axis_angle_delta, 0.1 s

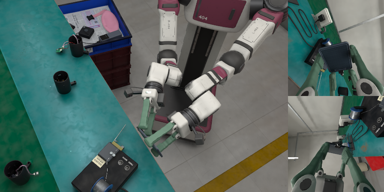R 665 -154 204, 99 6 -10, -12 31 -94, 38. L 718 -116 206, 73 -62 -28, 13 -29 95, 72. Camera 1068 -109 976, -56 -9 -83, -25 97 6

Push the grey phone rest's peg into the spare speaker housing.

right position: -0.2 -0.1 0.0; gripper: 3.8
left position: -0.1 0.1 0.1; rotation: 0.45 -0.07 -0.89 0.1; gripper: 6.3
